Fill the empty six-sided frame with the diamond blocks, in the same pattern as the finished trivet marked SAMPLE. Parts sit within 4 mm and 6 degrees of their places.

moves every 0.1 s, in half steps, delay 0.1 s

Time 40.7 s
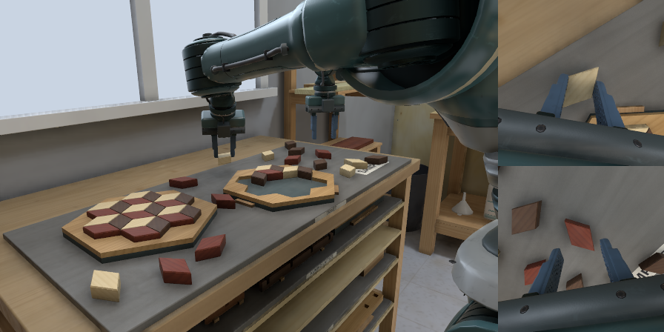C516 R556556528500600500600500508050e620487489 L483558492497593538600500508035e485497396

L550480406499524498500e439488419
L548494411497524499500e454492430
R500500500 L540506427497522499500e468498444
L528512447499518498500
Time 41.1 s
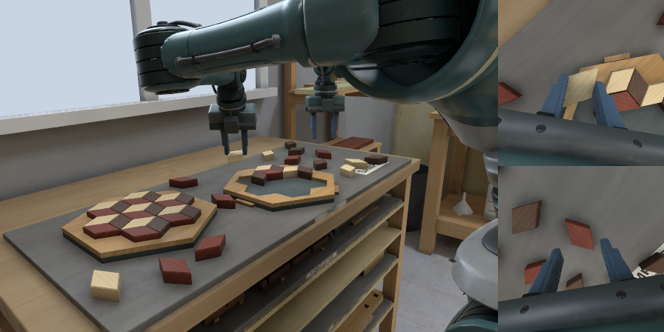C516 R556556528500600500600500508050e620487489 L493553473504593537600500491035e472494380

L517512468500514500500
L509510484500508500500
hold
hold
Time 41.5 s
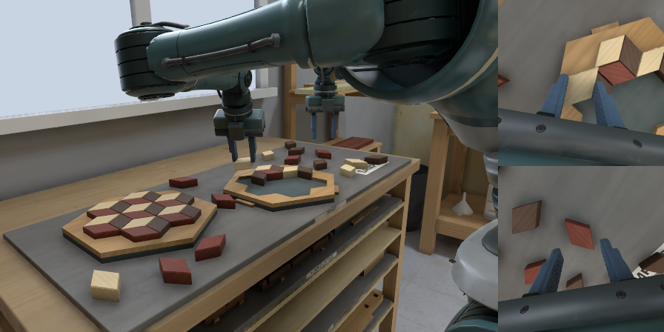C516 R556555528500600500600500508050e620487489 L497555465508593537598500480035e469495374

hold
R500510500 L498510501
R498522501 L497520499
R498532501502502499500 L499524498
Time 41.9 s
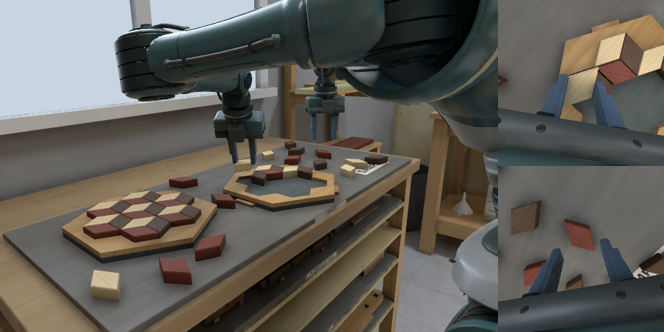C516 R556558528500600500600500508050e620488489 L497558465508593536598499480035e469496374

R500536500 L500520500
R500536500 L503516501
R500530500 L504514503
R500522500 L501512502
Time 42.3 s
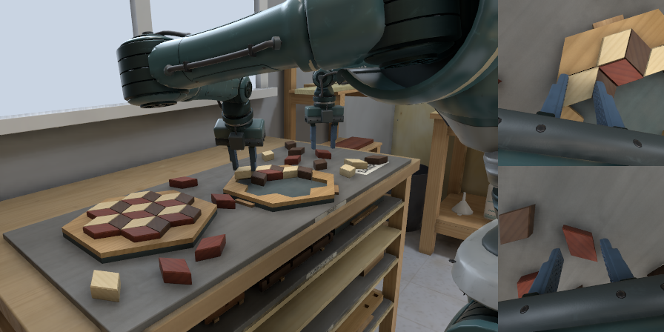C516 R556565528500600501600500507050e618492488 L498561465508593537598499480035e469498374

R500512500 L500508500
L500504500
hold
hold
R500500500500500500460 L500500500500500500510
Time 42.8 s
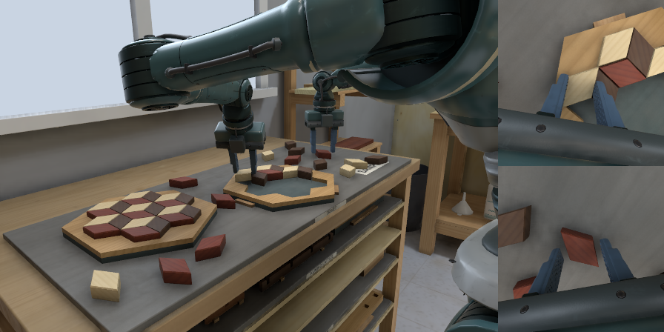C516 R556567528500600501600500507050e618493488 L498562465508593537598499480035e470499374

R500500500500500500460 L500500500500500500506
R500500500500500500460
R500500500500500500461
hold
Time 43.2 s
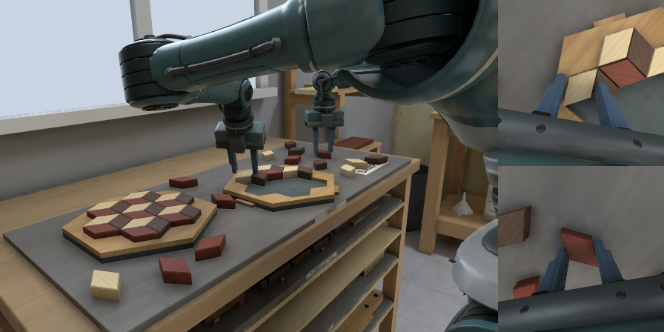C516 R556567528500600501600500507035e618493488 L498562465508593537598499480041e470499374

hold
R500498500
R500488500 L500492500
R500476500 L499482498
R495462491500494500500 L494472489498496501500
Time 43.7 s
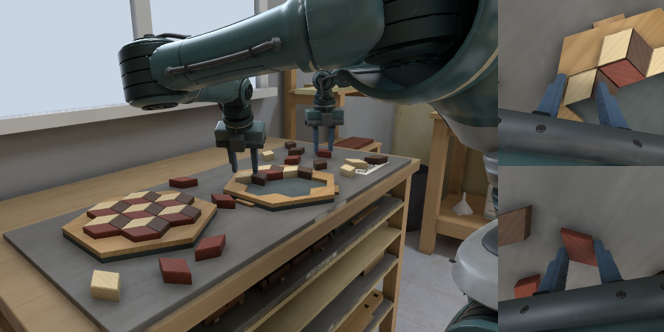C516 R556564528500600501600500507034e619491488 L498561465508593536598499480041e469498374

R491454480500488500500 L489468474496494500510
R483452459500480500500 L481466451494492501500
R474458442497476499500 L471472429492490502500e475474445
R466468427497474499500 L462480411491488500500e474472430
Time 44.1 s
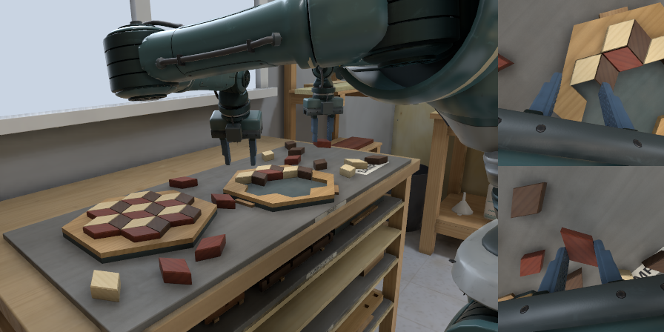C516 R553556521500600501598500518034e621488489 L494555457505594534599500485051e467495370

R463480418500474500500 L456488401489488501500e477480417
R461490414500474500500 L456494396489488501500
R460498412498472501500 L456500396489488501500
R459500413498472501500 L456500396490488498500
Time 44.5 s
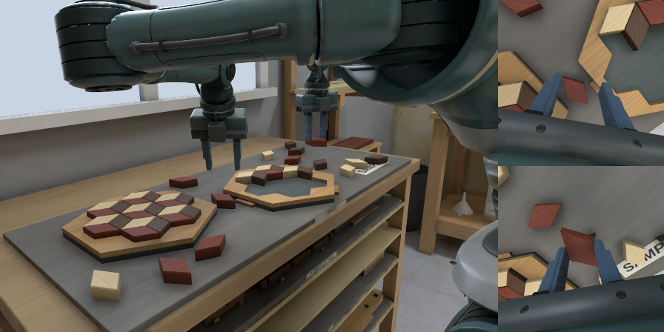C516 R545552503500600501593500537034e620485489 L485552435502596527600500495051e462491352

R461502414500474500500e466494495 L456502396490488498500
R461502414500474500500e463494495 L455502395489488501500
R462502416500474500500e460500492 L455502395488488499500
R463506418497474499500e459502490 L456502396490488498500
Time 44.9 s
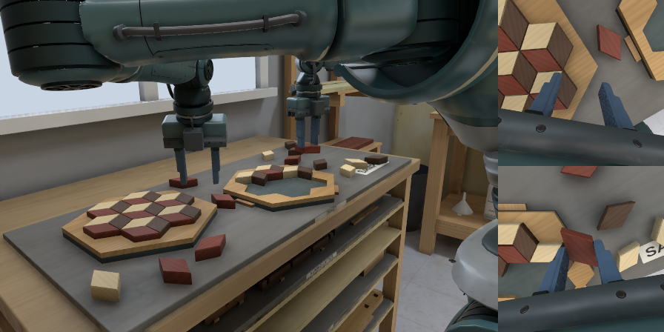C516 R536552482500600501582500558034e611484487 L474552409500598519600500505051e463488325

R464508424497474499500 L456500396490488498500
R471510436500474500500 L456500396488488499500
R477512449501476502500 L456502396488488499500
R485514467498484501500 L456502396490488498500
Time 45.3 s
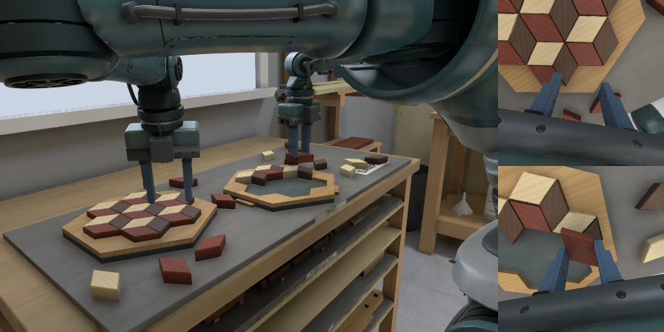C516 R530554468500600500571500571034e604485485 L466552390499599513599500513051e468487310

R492512481498490501500 L456502396490488498500
L457506403490488498500
L461508410490488498500
L468512422490490498500
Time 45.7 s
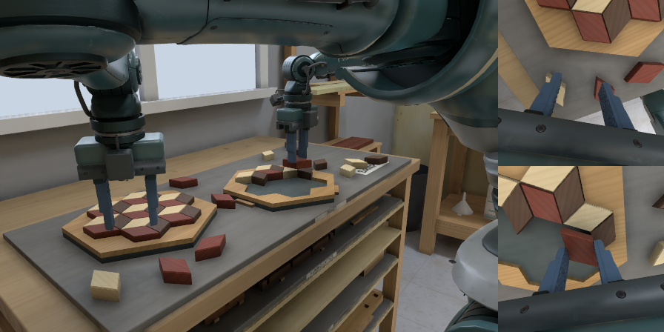C516 R528556465499600499566501575034e601486484 L456553368499600506598499522051e477484295

L474514439490490498500
L483514459493492499500
L491510478496496500500
L496506493
